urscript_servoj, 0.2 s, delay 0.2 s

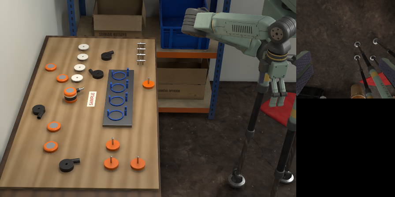R joints -3 113 -60 113 -56 106 -53, 365 335 1023, 0 0 -100, 0 -100 0, 120. Torso joints 575. Base. Camera 1010 1450 1932, -16 -78 -61, -98 19 2
servoj([-0.0440, 1.9762, -1.0446, 1.9744, -0.9718, 1.8433, -0.9287])
rq_move(0)
set_torso([0.575])
set_base([0.000, 0.000, 0.0000])

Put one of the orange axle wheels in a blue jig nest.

set_base([0.070, 0.020, 0.0020])
